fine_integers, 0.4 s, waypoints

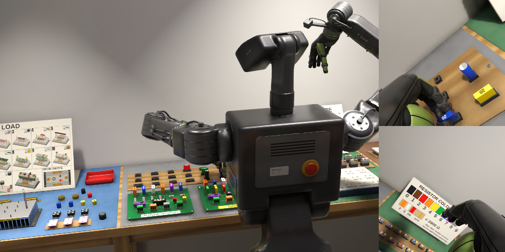R 424 -285 469, 0 0 -100, 100 0 0, 96, tips 15 -12 123, 21 106 124, 4 106 125, -13 107 122, -28 104 102. L 541 57 31, 4 1 -100, -100 0 -4, 7, tips 15 -36 125, 24 -58 126, 6 -57 125, -10 -40 66, -21 -39 59. Base. Camera -997 371 753, 94 -11 -31, -13 -99 -5
42415,-28497,46889,-22165,-22203,-26,9600,1497,-1203,12307,2110,10564,12424,396,10632,12533,-1254,10667,12163,-2814,10435,10223,54102,5731,3077,-21941,21963,-405,683,1492,-3557,12457,2394,-5809,12553,644,-5672,12530,-979,-4031,6571,-2104,-3934,5939,0,0,0

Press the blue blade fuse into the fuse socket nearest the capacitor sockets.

42415,-28491,46890,-22166,-22204,-1,9600,1492,-1200,12307,2112,10562,12425,393,10631,12533,-1256,10666,12164,-2816,10434,10224,54149,5741,3481,-21942,21962,-404,0,1800,-6131,11433,2179,-4708,12110,558,-4441,11928,-975,-4027,6090,-2021,-3939,5519,-3,-8,-1
